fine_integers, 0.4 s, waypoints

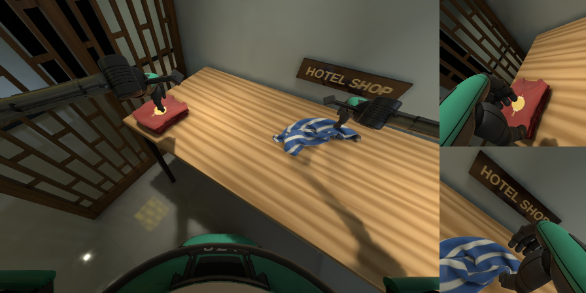R 534 -453 944, 28 -17 -95, 79 -51 33, 43, tips 15 18 124, 21 76 125, 4 76 126, -13 76 122, -28 79 109. L 541 199 1015, 24 3 -97, -96 -16 -25, 42, tips 15 -18 125, 21 -75 125, 4 -76 126, -12 -76 122, -28 -78 109. Base. Head 0 48. Camera 115 0 1327, 60 0 -80, 0 -100 0
53411,-45295,94422,24961,13583,2327,4336,1469,1760,12425,2106,7604,12542,372,7588,12567,-1265,7647,12167,-2803,7887,10949,54143,19949,101547,-22504,19036,-2461,4182,1502,-1844,12476,2134,-7495,12528,356,-7557,12551,-1245,-7558,12184,-2792,-7806,10946,0,0,0,5,8388

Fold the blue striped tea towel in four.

46185,-34175,92723,27283,13068,892,4311,1477,1748,12426,2104,7608,12539,375,7593,12564,-1261,7643,12163,-2798,7903,10948,54116,19931,101518,-22503,19039,-2459,4154,1514,-1821,12477,2133,-7501,12526,358,-7562,12547,-1243,-7563,12180,-2789,-7823,10945,14,7,3,-4,8383
